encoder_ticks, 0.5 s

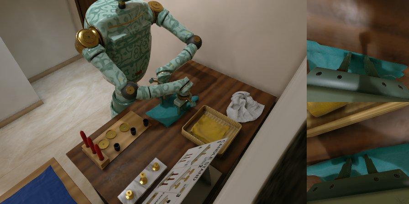R joints 58 0 -67 66 81 -109 -85, 486 24 14, -1 2 -100, -3 -100 -2, 38. L joints 74 16 -106 107 85 -92 126, 351 21 14, 6 0 -100, 1 100 0, 38. Torso joints 314. Base. Camera 897 -651 897, -48 50 -72, 74 67 -2
2707,2042,1282,2795,2966,805,1077,38,2892,2227,845,3260,3013,996,3476,38,314,0,0,2048

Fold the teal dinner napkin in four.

2704,2041,1283,2786,2964,815,1065,33,2890,2225,842,3256,3011,995,3477,33,313,0,0,2048
